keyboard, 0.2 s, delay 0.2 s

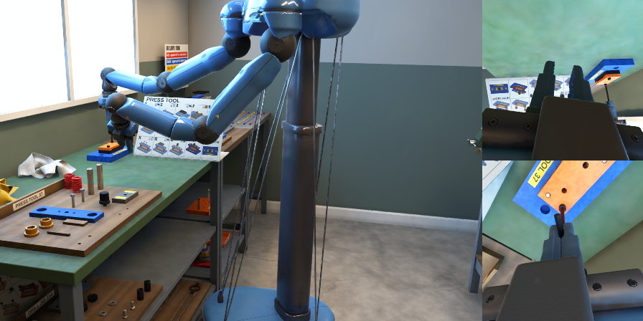R -605 377 2164, 0 100 0, -79 0 -62, 5. L -426 385 1714, -4 79 61, -95 -21 22, 22. Base. Camera 1376, 0 24 97, 100 -2 0

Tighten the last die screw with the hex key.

R> f2 x5
